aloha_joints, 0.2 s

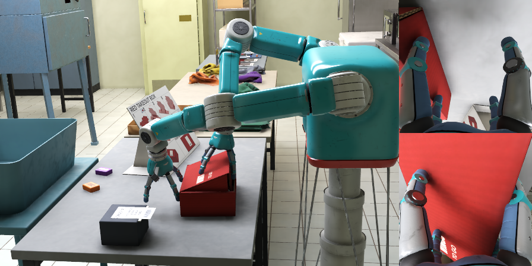R joints 110 22 -117 104 89 -45 -37, 404 -34 105, 18 2 -98, -75 65 -13, 126, tips 0 -73 123, 73 0 123, 0 72 123, -73 0 123. L joints 83 16 -97 41 118 -61 -100, 572 48 63, -3 -26 -96, 67 71 -21, 126, tips 0 72 124, 73 0 123, 0 -70 124, -73 0 123. Torso joints 485. Base. Camera 198 1634 714, 15 -95 -28, -99 -14 -4
[1.457, 0.273, -1.691, 0.711, 2.067, -1.069, -1.739, 1.00, 0.000, 0.072, 0.124, 0.073, 0.000, 0.123, 0.000, -0.070, 0.124, -0.073, 0.000, 0.123, 1.914, 0.382, -2.034, 1.812, 1.547, -0.792, -0.648, 1.00, 0.000, -0.073, 0.123, 0.073, 0.000, 0.123, 0.000, 0.072, 0.123, -0.073, 0.000, 0.123, 0.485, 0.000, 0.000, 0.000]

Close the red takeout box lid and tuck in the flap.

[1.458, 0.277, -1.692, 0.728, 2.066, -1.068, -1.743, 1.00, 0.000, 0.073, 0.123, 0.073, 0.000, 0.124, 0.000, -0.086, 0.116, -0.073, 0.000, 0.123, 1.951, 0.387, -2.044, 1.861, 1.542, -0.784, -0.614, 0.99, 0.000, -0.069, 0.125, 0.068, 0.000, 0.125, 0.000, 0.070, 0.124, -0.066, 0.000, 0.126, 0.485, 0.000, 0.000, 0.000]
